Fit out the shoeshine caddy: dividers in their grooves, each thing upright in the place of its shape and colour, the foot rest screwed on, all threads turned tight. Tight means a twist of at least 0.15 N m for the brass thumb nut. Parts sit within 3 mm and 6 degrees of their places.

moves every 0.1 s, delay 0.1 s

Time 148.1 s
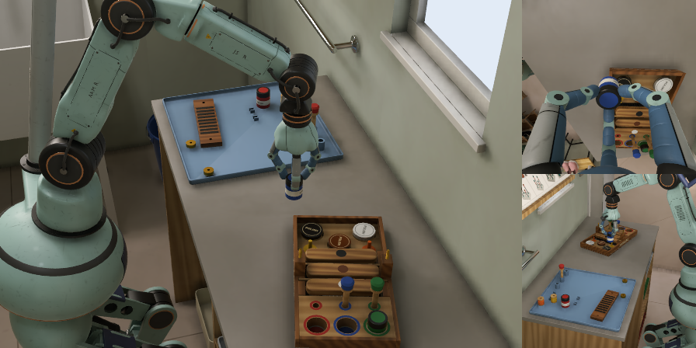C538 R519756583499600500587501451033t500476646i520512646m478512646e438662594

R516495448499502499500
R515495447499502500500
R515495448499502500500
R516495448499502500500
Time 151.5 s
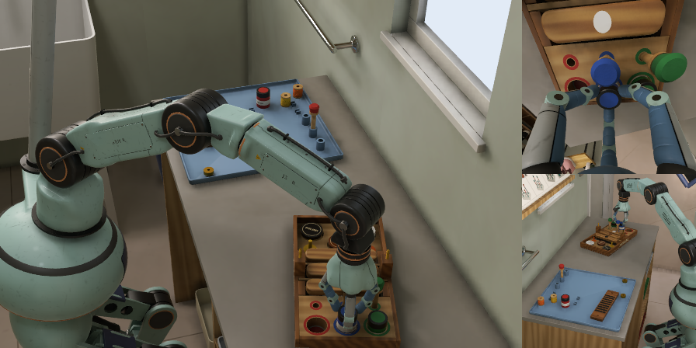C538 R541776507500600500582500442033t500476646i521512646m478513646e469699554

R500505500
R500505500
R500505500
R500504501
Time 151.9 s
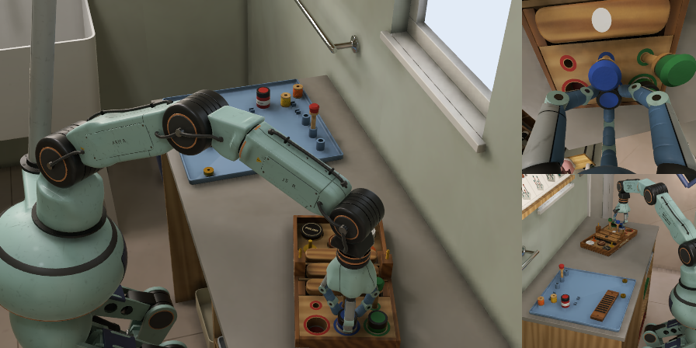C538 R541778507500600500582500442033t500476646i521512646m478513646e469700554

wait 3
R500501500t500505498i494496497m507497497
Rt500501500i499500500m501500500
Rt500498500i502501500m498501500
Rt500496500i503502500m496502500
Rt500494500i506503500m495503500
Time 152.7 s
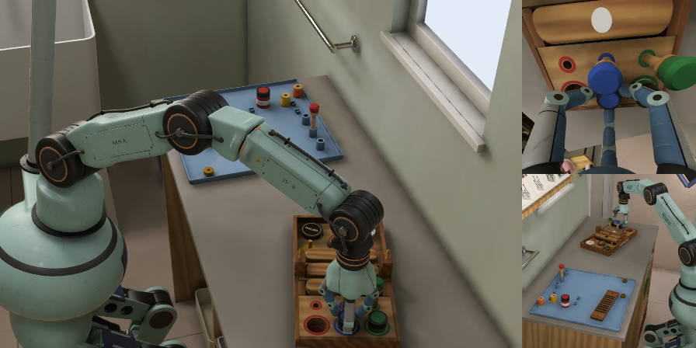C538 R541779507500600500582500442035t500475646i522513647m477514646e469700554

Rt500494500m495503500
Rm498501500
hold
R500494500
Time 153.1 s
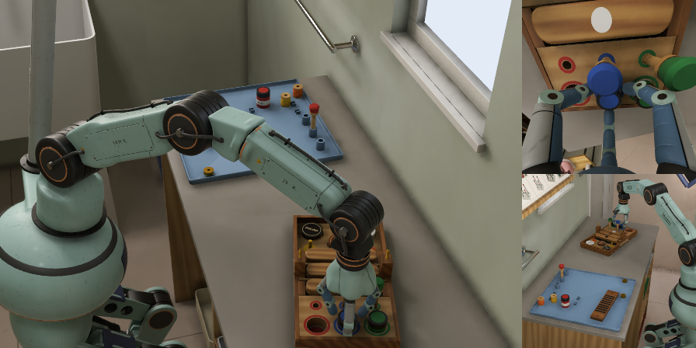C538 R541780507500600500582500442047t500469646i527516647m472516646e470700554

R500485500
R500473501
R500460503
R497459514
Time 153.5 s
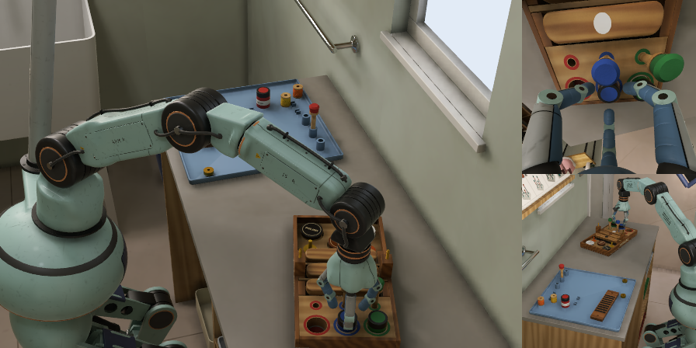C538 R541773507500600500582500442048t500468646i528516647m473516646e469698555

R493471533
R491483547500499500500
R490493552
R489499553
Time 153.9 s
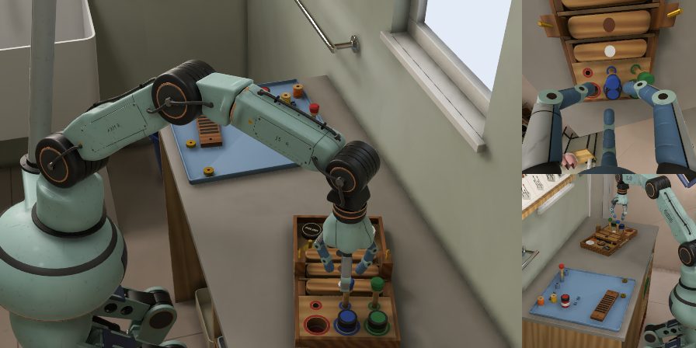C538 R539760520501600500582499443048t500468646i528516647m473516646e464686564

R489501553501499501500
R489501553
R489501553
R489501553500499500500
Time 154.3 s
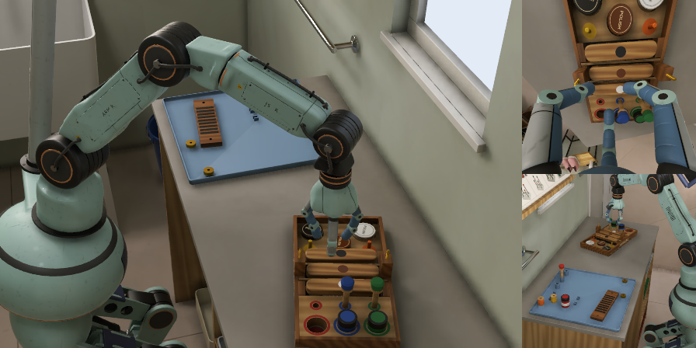C538 R534760543501600500583499444048t500468646i528516647m473516646e456675578

R489501553
R490501553
R490501553501499501500
R489502553
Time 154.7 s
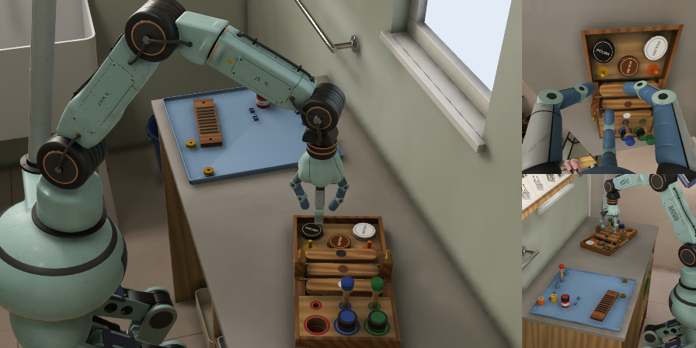C538 R530760567501600499583499445048t500468646i528516647m473516646e449668588

R489502553501499500500
R490501553501499500500
R489501553
R490501552501499501500
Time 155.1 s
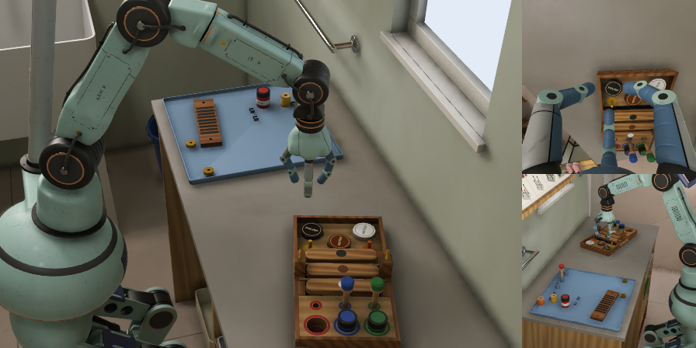C538 R525761590501600499584499446048t500468646i528516647m473516646e444665596

R490501552
R490501553500499500500
R490501553
R490502553501499500500
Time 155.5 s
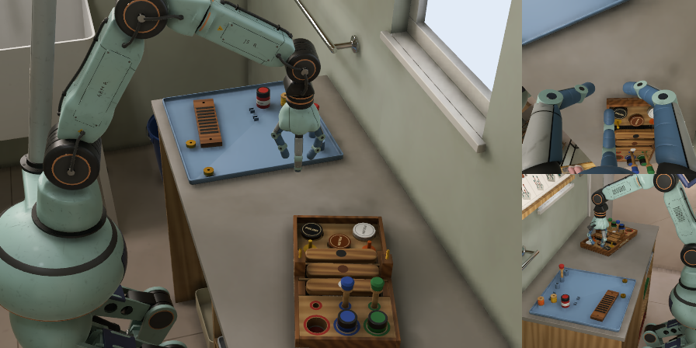C538 R520761614501600499585499447048t500468646i528516647m473516646e441664602

R490502553
R490501552501499500500
R489501553501498500500
R490501553
